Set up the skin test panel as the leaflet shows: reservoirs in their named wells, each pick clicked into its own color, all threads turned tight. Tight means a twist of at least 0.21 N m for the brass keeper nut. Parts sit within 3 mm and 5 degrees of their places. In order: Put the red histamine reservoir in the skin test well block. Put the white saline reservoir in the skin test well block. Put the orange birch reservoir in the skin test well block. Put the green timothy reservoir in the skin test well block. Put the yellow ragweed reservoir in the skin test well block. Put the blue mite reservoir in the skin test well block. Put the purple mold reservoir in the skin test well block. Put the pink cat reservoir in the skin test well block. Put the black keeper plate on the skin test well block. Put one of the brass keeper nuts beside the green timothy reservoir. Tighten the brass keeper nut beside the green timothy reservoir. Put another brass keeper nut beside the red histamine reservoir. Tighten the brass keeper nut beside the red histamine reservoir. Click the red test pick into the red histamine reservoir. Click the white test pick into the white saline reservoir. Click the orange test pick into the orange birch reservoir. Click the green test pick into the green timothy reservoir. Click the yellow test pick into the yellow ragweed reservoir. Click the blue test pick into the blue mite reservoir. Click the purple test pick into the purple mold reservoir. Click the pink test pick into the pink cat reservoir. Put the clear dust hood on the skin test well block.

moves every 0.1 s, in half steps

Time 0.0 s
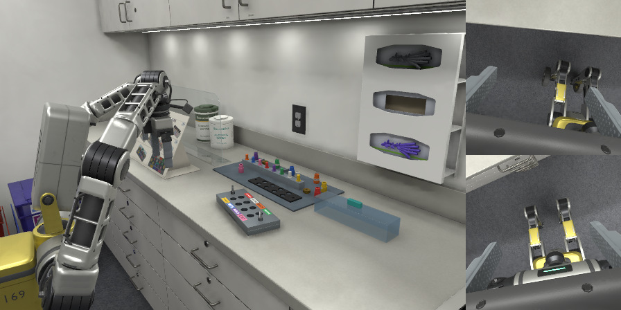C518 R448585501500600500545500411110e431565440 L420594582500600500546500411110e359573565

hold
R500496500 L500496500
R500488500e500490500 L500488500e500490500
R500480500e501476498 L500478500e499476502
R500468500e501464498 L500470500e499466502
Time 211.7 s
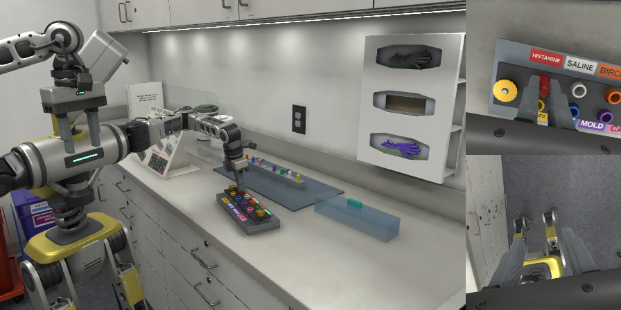C518 R421555437500600500437500422046e354522425 L503638571515599506538500408012e449582623

L500514502
L500506502
L500498500
L498492500
hold
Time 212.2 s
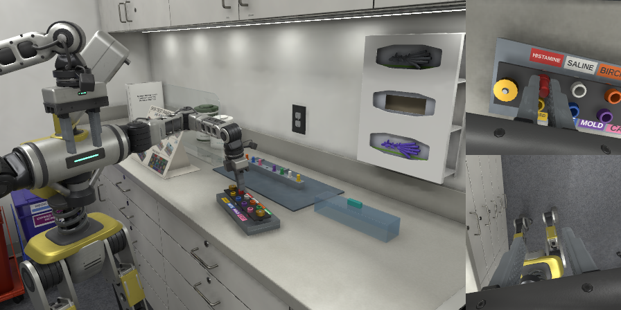C518 R422555437500600500437500422046e355522425 L503638571514599506538500407012e449582623

L498492500
hold
hold
L498492500500500500515
hold
hold
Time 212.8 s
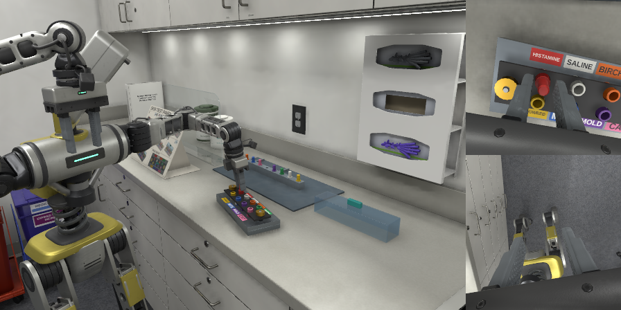C518 R422555437500600500437500422046e355522425 L503637571514599506538500407027e449582623

hold
hold
hold
hold
L500488500
L502472500
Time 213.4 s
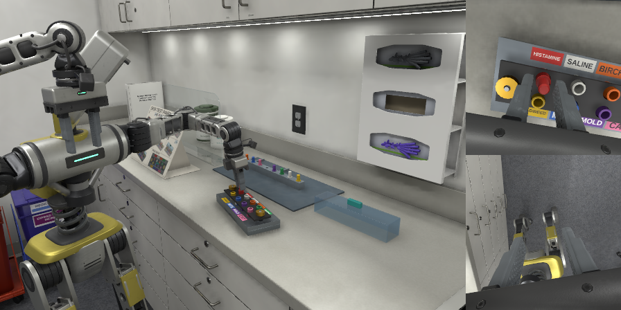C518 R422555437500600500437500422046e354522425 L503636571514599506538500408027e449582623

L507448504
L517432514
L543444536
L569470557500498500520e512502492
L581490568e519504488
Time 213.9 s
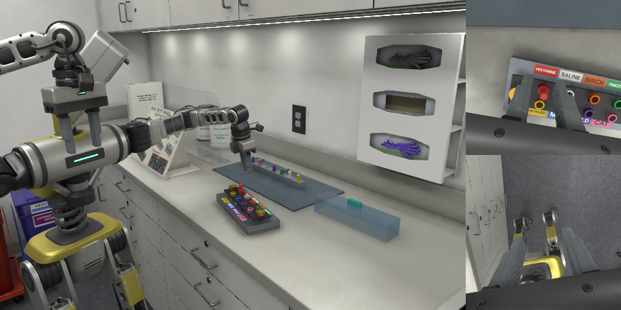C518 R422555437500600500437500422046e354522425 L512623578514599506539500408039e451582622

L585498570e526500485
L586502571e531496482
L587502569
L585502570
L585500570
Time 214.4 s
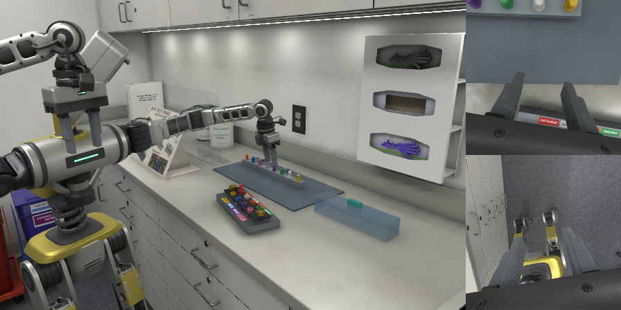C518 R422555437500600500437500422046e354522425 L535623597513599505539500408047e460581617

L581506568
L575514560
L554530543
L531544526
L514542511
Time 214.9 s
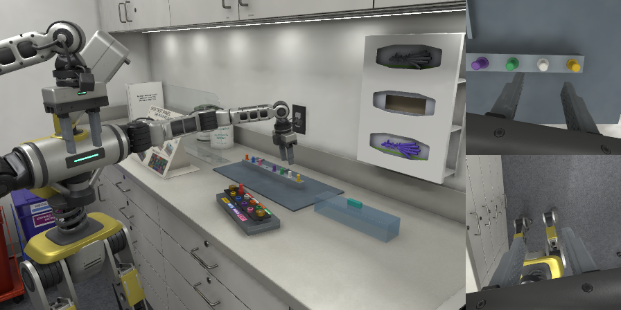C518 R422555437500600500437500422046e354522425 L551628611513599505539500408047e472580606

L505528503
L502514500
hold
hold
hold
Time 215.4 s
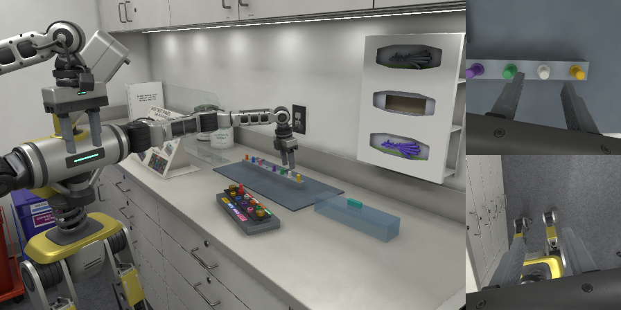C518 R422555437500600500437500422046e354522425 L552632611514599506539500408047e472581606

L502512500500500500480
L503524503
L505536503
L508540502
L506534501
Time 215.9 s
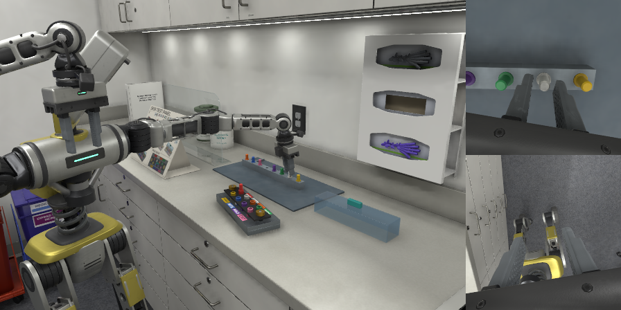C518 R422555437500600500437500422046e354522425 L553640612514599506539500408027e473582604

L504522501
L502510500
hold
L500500500
L500500500500500500474
hold
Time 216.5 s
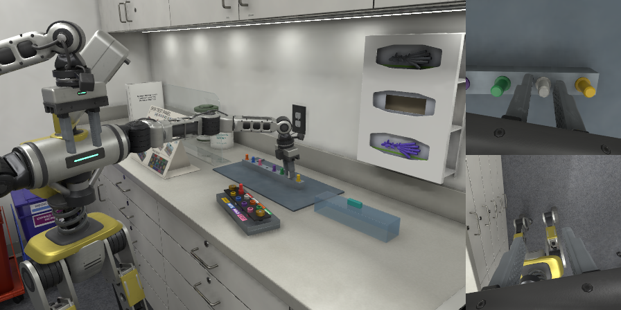C518 R422555437500600500437500422046e354522425 L553643612514599506539500408024e474583603

hold
hold
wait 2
L500486500
L500470500
L500444500
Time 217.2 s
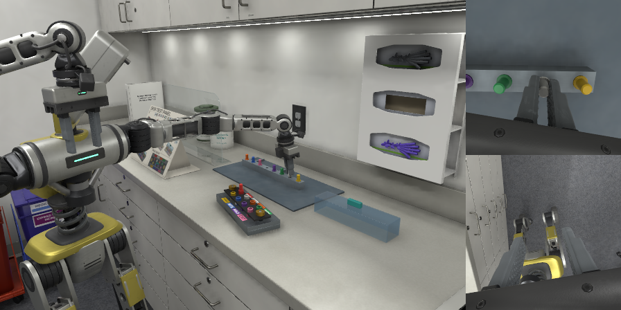C518 R422555437500600500437500422046e354522425 L553639612514599506539500408012e474582604

L497422497
L484416482
L467424464
L450452441
L433482425
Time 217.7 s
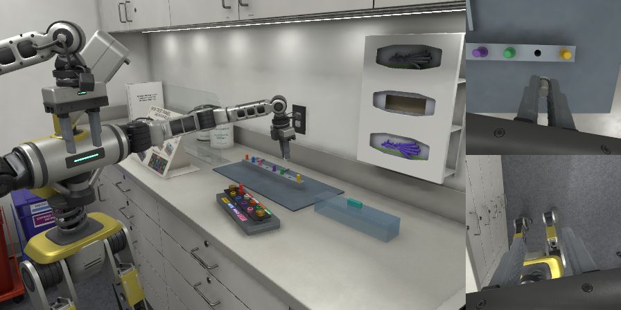C518 R422555437500600500437500422046e355522425 L547620604515599506539500408012e469580609

L426498418
L425502415
L425504413e475508519
Re502504502 L425504413e483510513
L425502415
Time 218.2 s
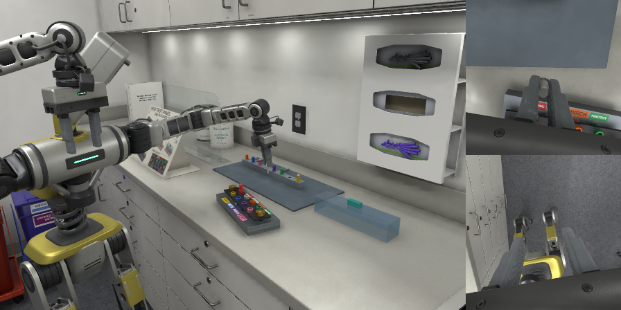C518 R422556437500600500437500422046e355523425 L529620584515599506539500408012e460581617

L425502415
L427504416
L432510421
L450528441
L469542466
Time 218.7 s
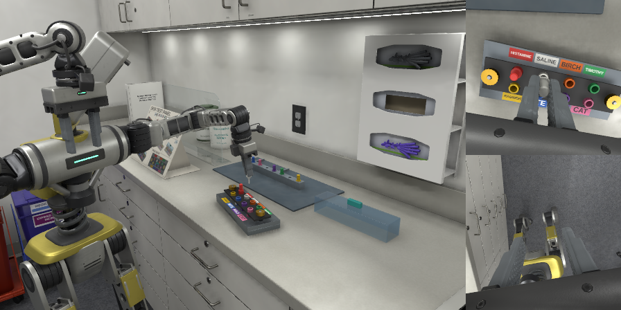C518 R422555437500600500437500422046e355523425 L510621562515599506539500408012e461581616

L485540484
L495528495
L500514498
L500504500
hold
hold
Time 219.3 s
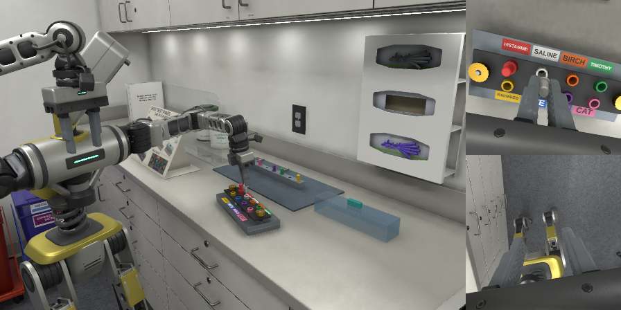C518 R422555437500600500437500422046e355523425 L507628559514599506539500408012e460581616

L500512500
L500524500
L500532500
L500534502
L500530500
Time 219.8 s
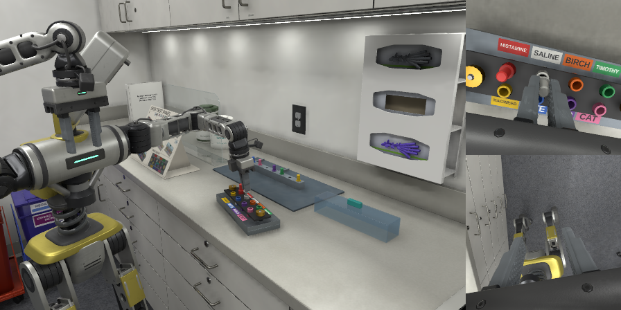C518 R422555437500600500437500422046e355523425 L507635559514599506539500408012e460581617

L500522500
L502518500
L500518500
L500520500
L502524502
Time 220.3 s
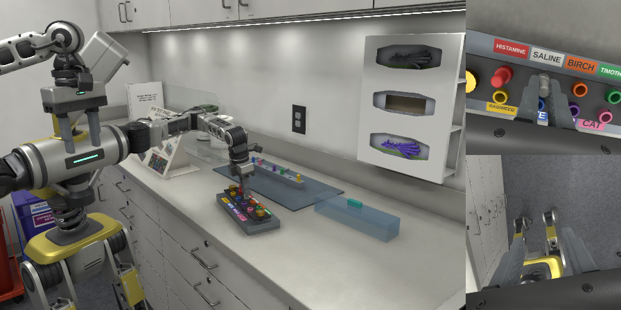C518 R422555437500600500437500422046e355523425 L507638559515599506539500408012e460581617

L502524502
L502522502
L500514500
L500506500
L500498500
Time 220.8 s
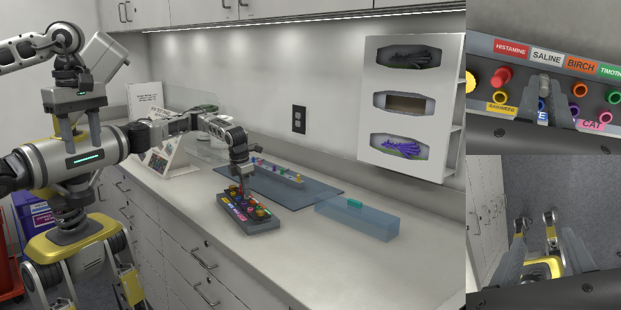C518 R422555437500600500437500422046e355523425 L507638559514599506539500408012e460581617

L498492500
hold
L500492500
hold
hold
L498492500500500500515
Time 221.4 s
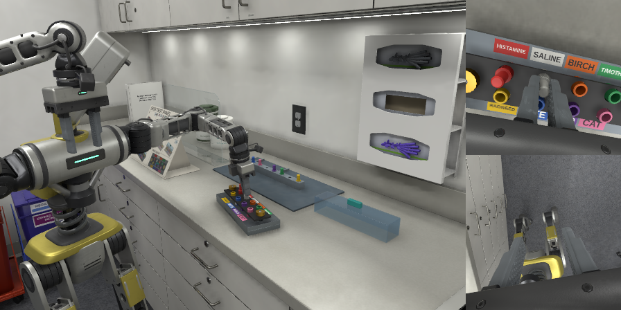C518 R422555437500600500437500422046e355523425 L507638559513599506539500408012e460581617

hold
hold
hold
hold
hold
hold
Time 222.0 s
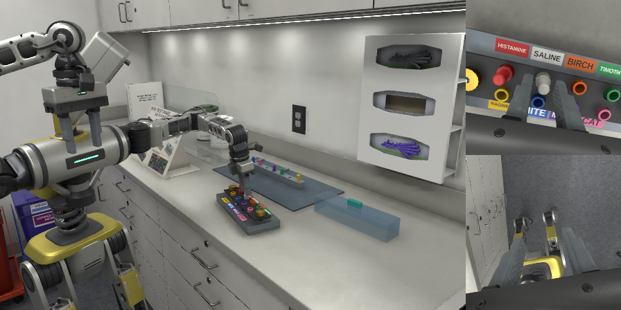C518 R422555437500600500437500422046e355523425 L507637559514599506539500408027e460581617

L500488500
L502470502
L502446509
L501432523
L501446558500500498500
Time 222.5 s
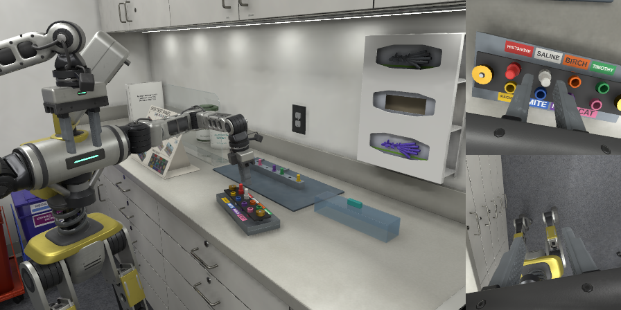C518 R422555437500600500437500422046e355523425 L507626562514599506539500408027e459581617

L503472593500500498520e445504537
L504490610e432508538
L504498610
L506500610502500498500
L505500612
